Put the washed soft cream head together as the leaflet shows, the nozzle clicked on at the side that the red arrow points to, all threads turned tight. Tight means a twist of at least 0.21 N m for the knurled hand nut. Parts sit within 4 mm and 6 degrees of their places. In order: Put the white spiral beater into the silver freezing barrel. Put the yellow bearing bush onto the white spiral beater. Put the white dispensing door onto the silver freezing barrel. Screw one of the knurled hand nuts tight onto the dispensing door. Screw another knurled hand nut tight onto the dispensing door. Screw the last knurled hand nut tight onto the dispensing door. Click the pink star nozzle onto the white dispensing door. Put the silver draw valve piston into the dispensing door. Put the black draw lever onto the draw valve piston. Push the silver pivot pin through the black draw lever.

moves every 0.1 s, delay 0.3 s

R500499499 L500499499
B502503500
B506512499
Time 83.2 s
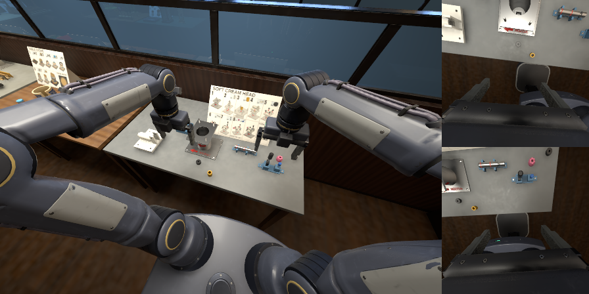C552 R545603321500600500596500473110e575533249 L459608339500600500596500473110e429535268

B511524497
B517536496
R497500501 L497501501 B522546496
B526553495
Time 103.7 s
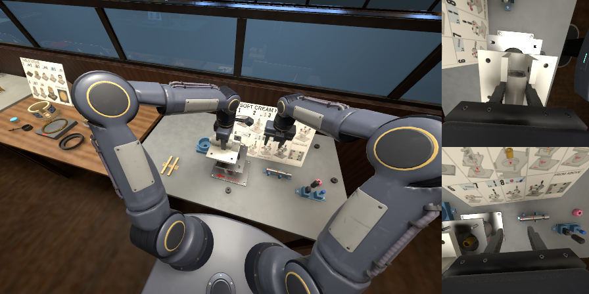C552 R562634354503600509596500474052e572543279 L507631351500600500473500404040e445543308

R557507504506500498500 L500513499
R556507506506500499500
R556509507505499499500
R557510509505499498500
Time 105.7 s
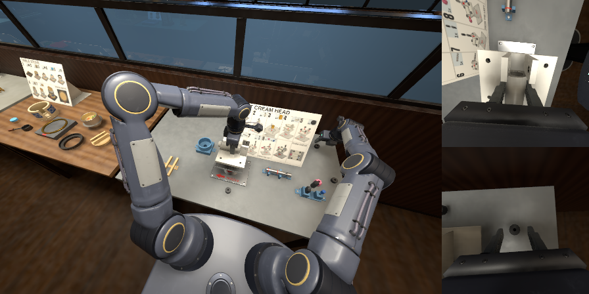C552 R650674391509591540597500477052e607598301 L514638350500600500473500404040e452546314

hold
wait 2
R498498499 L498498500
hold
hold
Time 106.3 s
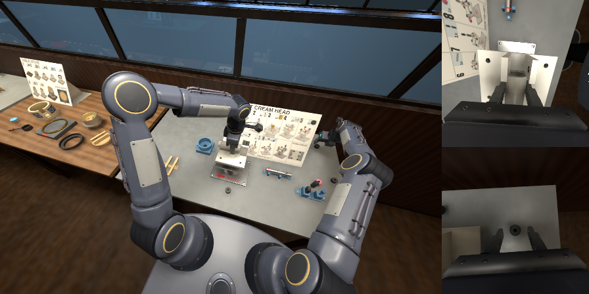C552 R649675391509591540597500477052e607599301 L514638350500600500473500404040e452546314

hold
R499510501 L499502499
R499521502 L499505500
R499526501 L498508500
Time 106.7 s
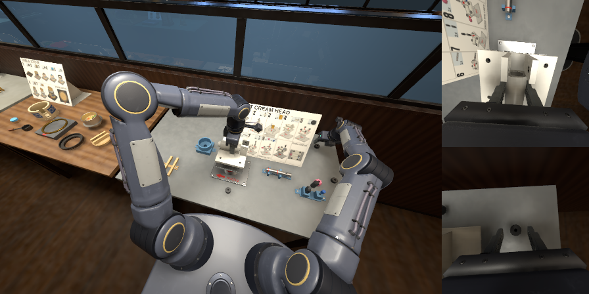C552 R649675391509591540597500477052e607599301 L514638351500600500473500404040e452546314

R500519500500500500464 L498507499
R499511499
L499499499
hold
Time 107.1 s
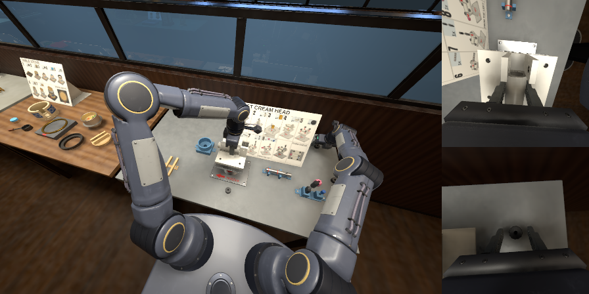C552 R649683392509591540597500477052e606605303 L513641351500600500473500404040e452547315

hold
hold
hold
hold
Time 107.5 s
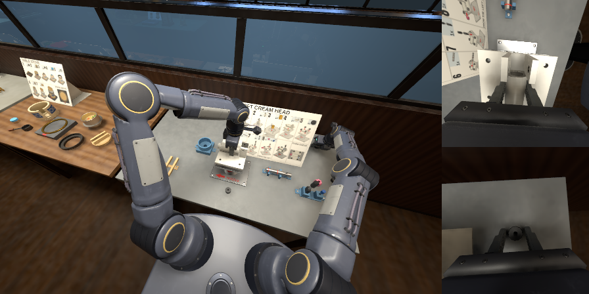C552 R649685392509591540597500477034e606608303 L513642351500600500473500404040e453547315

R499496498500499500500
R498482498500495500500
R497465497500488500500
R492451493500475500500
R485445485500462500500
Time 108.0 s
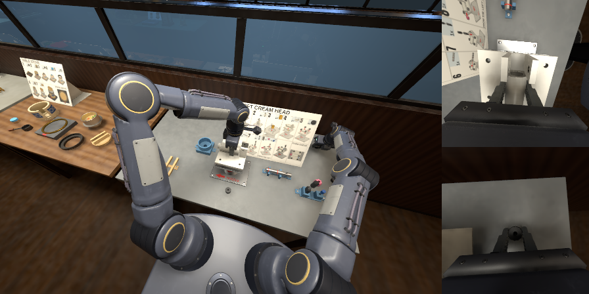C552 R649685392509591540598500478028e606608303 L513642351500600500473500404040e453547315

R478447476500456500500
R471451469500454500500
R466457463500454501500
R462461459500454501500
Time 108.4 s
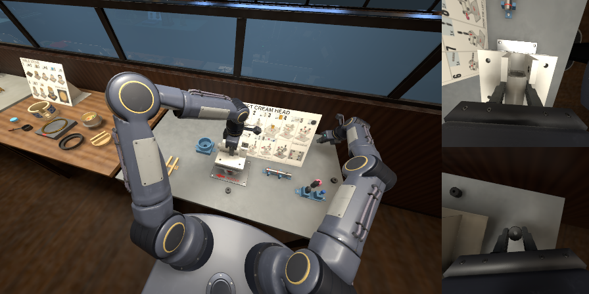C552 R646667389496591540599500512028e609598299 L513642351500600500473500404040e453547315

R459466456499453501500
R457471455499453500500
R455477456499454500500
R453480456499454501500
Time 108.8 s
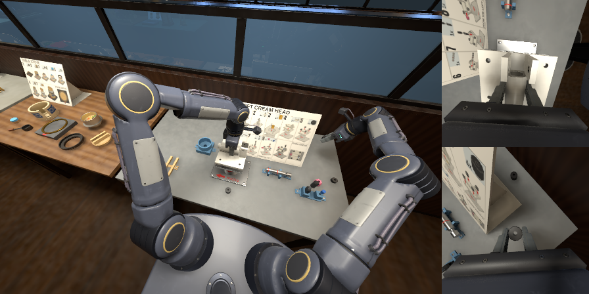C552 R634649375472591530571499570028e613583289 L513642351500600500473500404040e453547315

R451483457499454501500
R449487459499453500500e493482490
R447491464499454500500
R448495470499456500500
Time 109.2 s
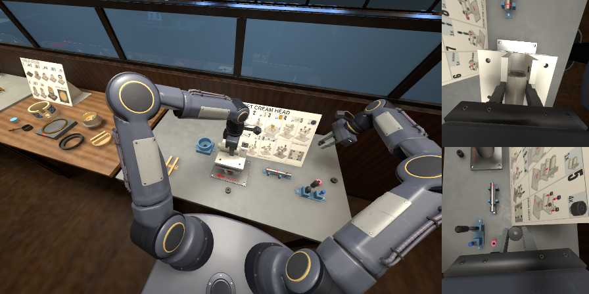C552 R616638357460591506512499599028e612571281 L513641351500600500473500404040e453547315

R454498479500464501500
R464499487500474501500
R481500494500486500500 L500498499
R492500498
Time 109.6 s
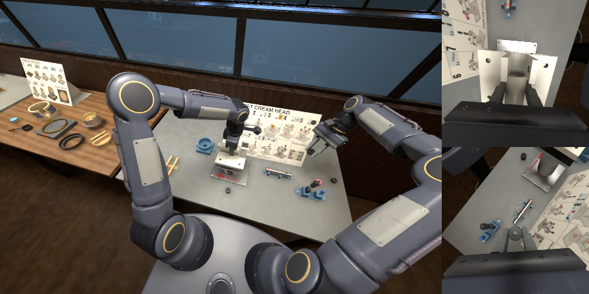C552 R595634342465592480449500586028e608563278 L513641351500600500473500404040e453547315

hold
hold
hold
hold
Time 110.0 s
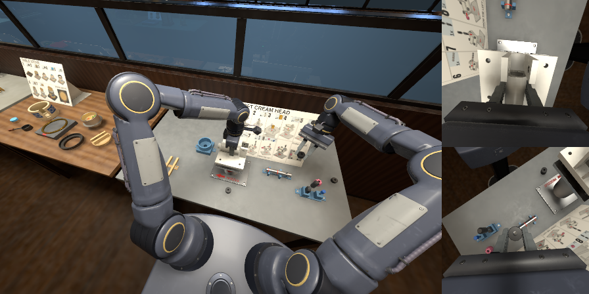C552 R586634339471591471429500571028e606562279 L514642351500600500473500404040e453547315

hold
R500500499
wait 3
L499505499
L499512499
L499513499
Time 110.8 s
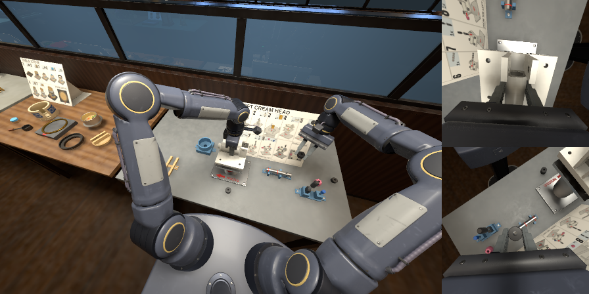C552 R586635339471591472430500571028e606562279 L514642351500600500473500404040e453547315

L500510499500499500515
L500505499
hold
hold
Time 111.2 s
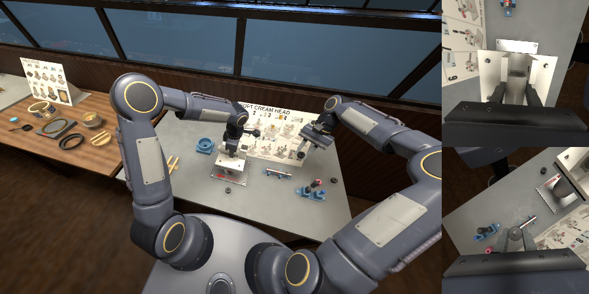C552 R586635339471591472430500571028e606562279 L513646351500600500473500404040e454549317

L499497499
L499484499
R498498498500499500500 L499469499
R488492497500492500500 L498461499501499500500
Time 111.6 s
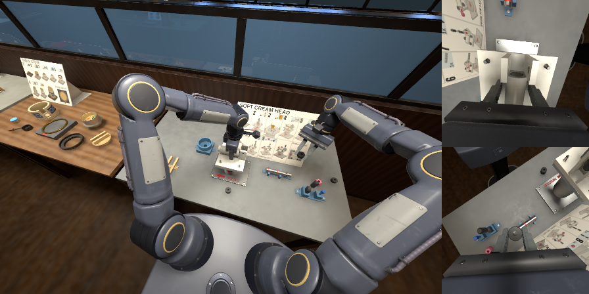C552 R586635339471591472430500571028e606562279 L514647351500600500474500404055e454549318

R476486496500483500500 L495464499500496500500
R463483494500474500500 L481474499500487500500
R454484493500469500500 L465483498500477500500
R449487493500467500500 L451490498500468500500
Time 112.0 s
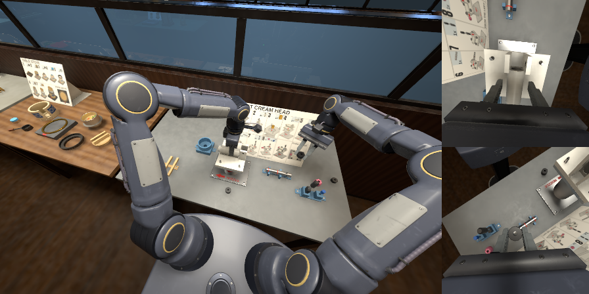C552 R584634339472591470427500568028e605562280 L513637351500600500474500403055e452546313

R448491494500466500500 L445492498500463500500
R448495494499466500500 L442493498499462500500
R449498494500467500500 L441493498499462500500
R450501495500467500500 L442494499500461501500
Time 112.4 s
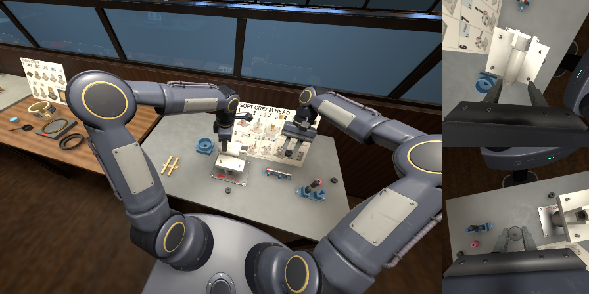C552 R564627336489591461403500526028e595560287 L498628351500600501512501401055e442540300

R450504495500467500500 L442494499500461501500
R450508496500467500500 L441495500500461501500
R452512496500468501500 L442495501500462500500
R460518496500470501500 L442496502500461500500
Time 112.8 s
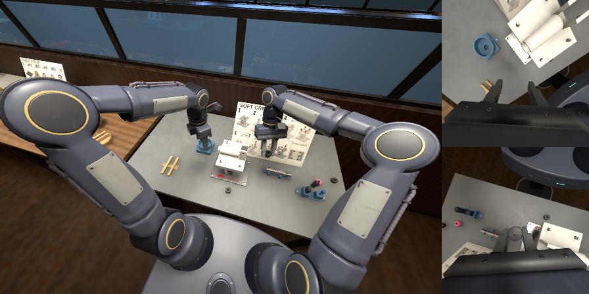C552 R545627334507591460402500482028e586561295 L476626350500600500558500418055e436537290

R472522498501476501500 L446496502500464500500
R485524499501485500500 L455496503500470501500
R495522499501493500500 L467497504500479501500
R500514499 L482498503500489501500
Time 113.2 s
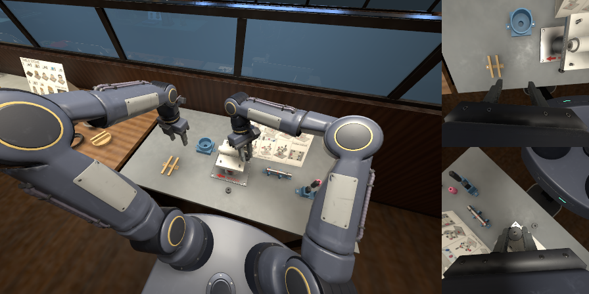C552 R526632333525591467420500440028e571565304 L451625351501600500593500463055e432536280

L495499500
R501500498
R501499499500500500500 L501500498500500500500
hold
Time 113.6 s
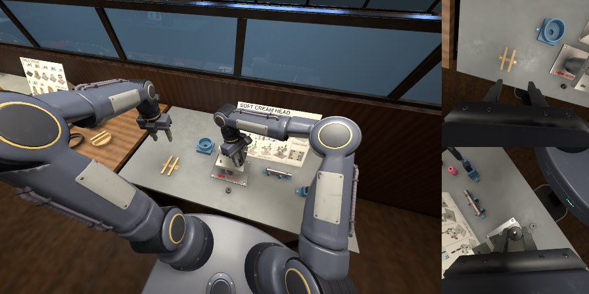C552 R521641333529591472430500428028e567568307 L437624352500600500600500495055e431536279

hold
hold
hold
R501500498 L502498499
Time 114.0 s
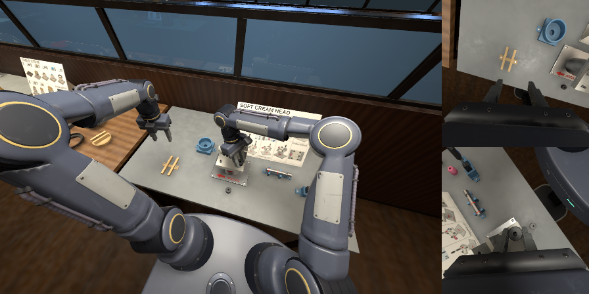C552 R521641333529591472430500428028e567569307 L436624352500600500600500496055e431536279

R502500498
hold
L501499498
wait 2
R500504499
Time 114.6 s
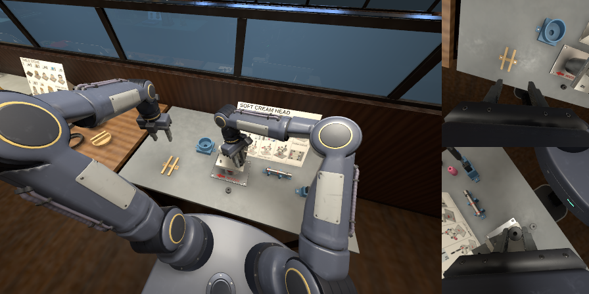C552 R522641333529591472430500428028e568568307 L437624352500600500600500496055e431536279

R500509500
R501512499
R501512499
R501508498
R500502498500500501500
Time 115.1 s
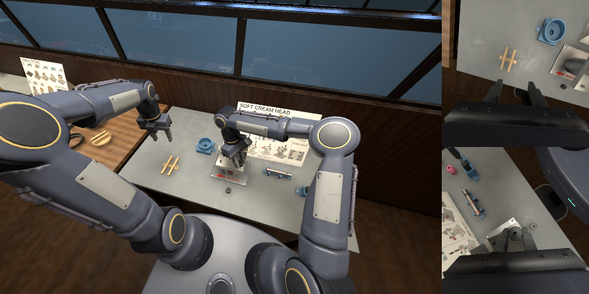C552 R521643333529591472430500428028e567569307 L437624352500600500600500495055e431536279

hold
hold
R500501498500500501510
R500501498500500501507
hold
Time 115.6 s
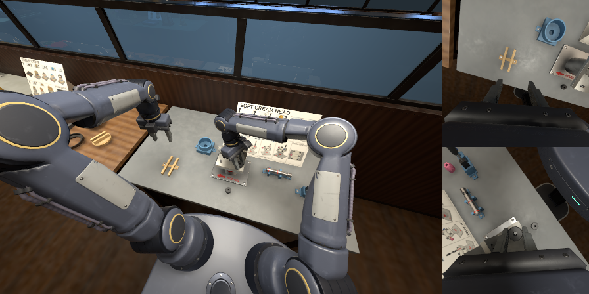C552 R522646333529591472430501428028e567570308 L437624352500600500600500495055e431536279

hold
hold
hold
R501499499503500503500
R501498499508500508500
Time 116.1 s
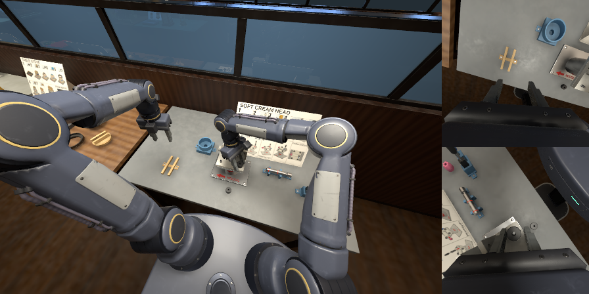C552 R521646333529592472430500428037e568571308 L437624352500600500600500496055e431536279

R501498500512500512500
R500499500513501514500
R499499500513501514500
R499499500514500514500
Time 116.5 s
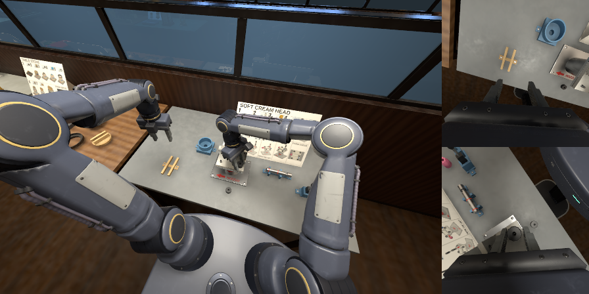C552 R521646333524594477431500428034e571569306 L437624352500600500600500495055e431536279

R500499500511500511500
hold
R500499499
hold
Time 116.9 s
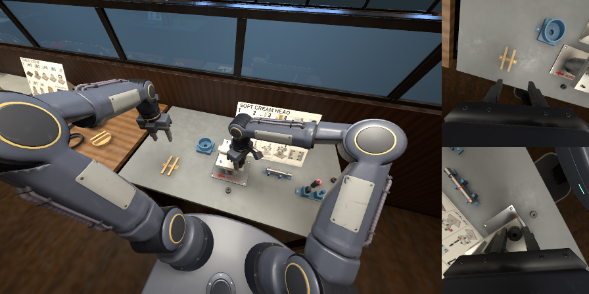C552 R521646333505600496430500428035e583563299 L437624352500600500600500495055e431536279

R500499499500500500481
hold
hold
hold
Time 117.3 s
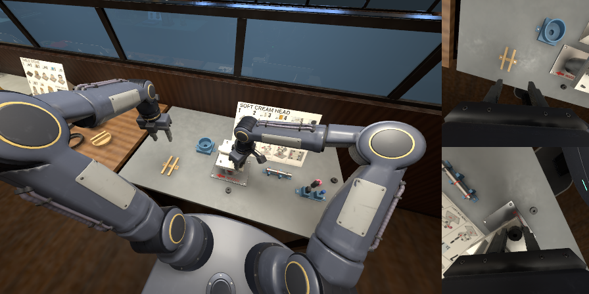C552 R521646334500600500430500429035e585563296 L437624352500600500600500495055e431536279

hold
R500500498
hold
hold
R500500498500524500500
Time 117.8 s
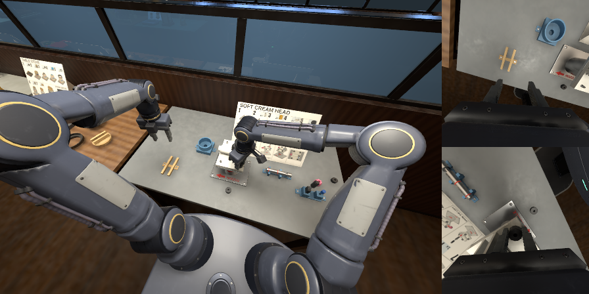C552 R521646334500600500430500429028e585563296 L437624352500600500600500495055e431536279

R500500498500548500500e492491495
R500500498500560500500
R500500498500560500500
R500500498500561500500
R500500498500560500500
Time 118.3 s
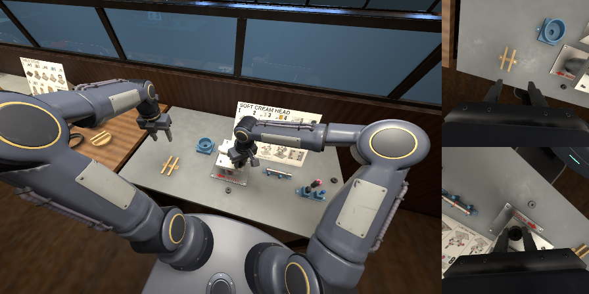C552 R521646334500600500406500465028e584560295 L437623352500600500600500496055e431536279

R500500498500561500500
R500500498500560500500
R500500498500560500500
R500500498500561500500
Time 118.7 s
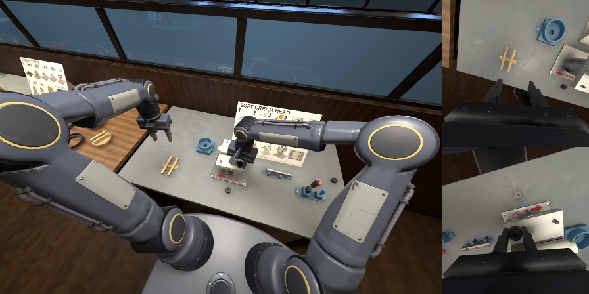C552 R521646334500600500414500551028e578554292 L437623352500600500600500495055e431536279

R500500498500559500500
R500500498500560500500
R500500498500561500500
R500500498500560500500
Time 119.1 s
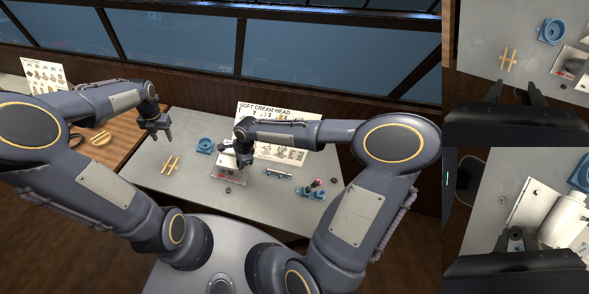C552 R521646334500600500484500599028e572549288 L437623352500600500600500496055e431536279

R500500498500561500500
R500500498500561500500
R500500498500560500500
R500500498500560500500
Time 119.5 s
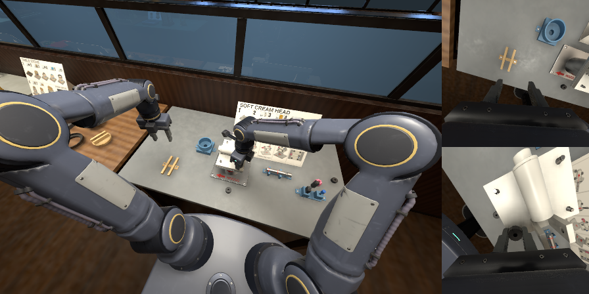C552 R521646334500600500566500575028e566545284 L437623352500600500600500495055e431536279

R500500498500560500500
R500500498500561500500
R500500498500560500500e485497495
R500500498500561500500
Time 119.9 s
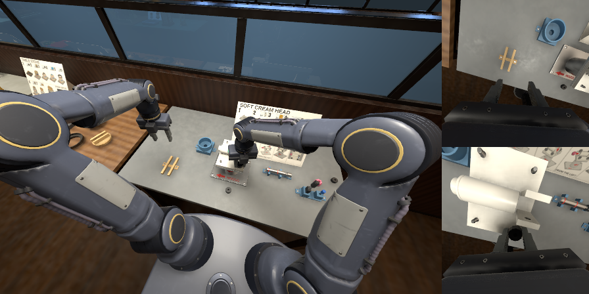C552 R521646334500600500600500497028e559543281 L437623352500600500600500496055e431536279

R500500498500561500500
R500500498500561500500
R500500498500561500500
R500500498500559500500
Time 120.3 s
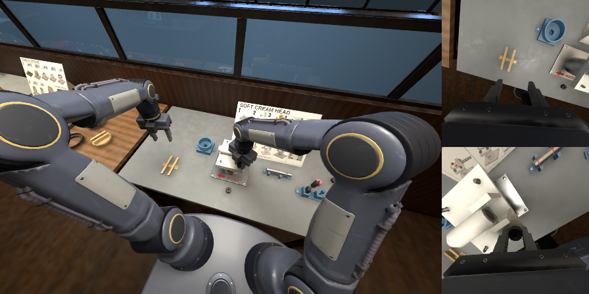C552 R521646334500600500562500422028e552541278 L437623352500600500600500495055e431536279

R500500498500560500500
R500500498500560500500
R500500498500561500500
R500500498500557500510
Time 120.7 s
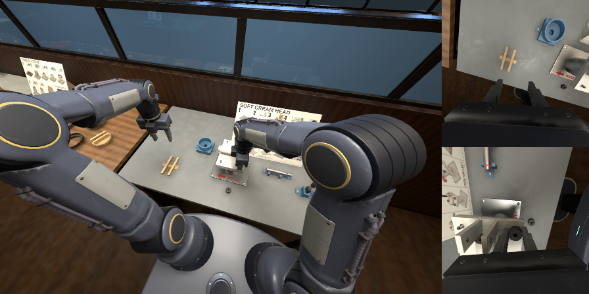C552 R521646334500600500468500405028e541540274 L437623352500600500600500495055e431536279

R500500498500535500507e481503495
R500500498500513500500
hold
R501499499500496500500
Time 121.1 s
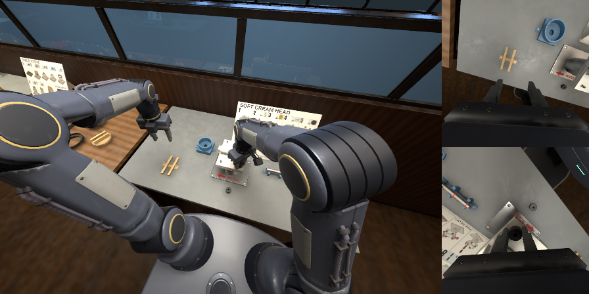C552 R521646334500600500412500452029e532541271 L437623352500600500600500496055e431536279

R501499499500475500500
R501499499500453500500
R501500499500443500500
R501500499500439500500
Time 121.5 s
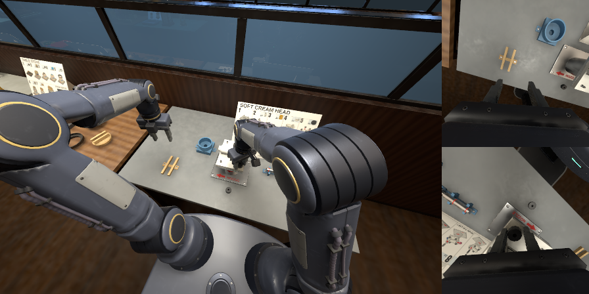C552 R521646333500600500415500448035e531541271 L437624352500600500600500496055e431536279

R501499499500440501500
R501499499500440501500
R501499499500439500500
R500499499500441500500
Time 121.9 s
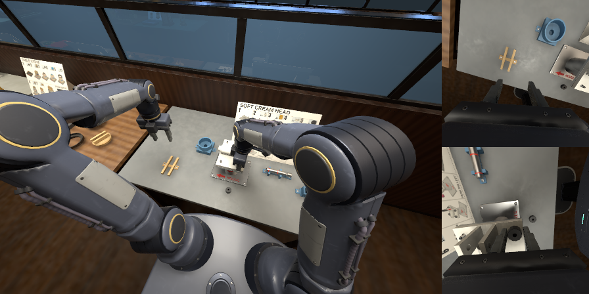C552 R521646333501600500480500402035e539540274 L437624352500600500600500495055e431536279

R500499499500440500500
R501500499500439501500
R501500499500439501500
R501500499500440500500
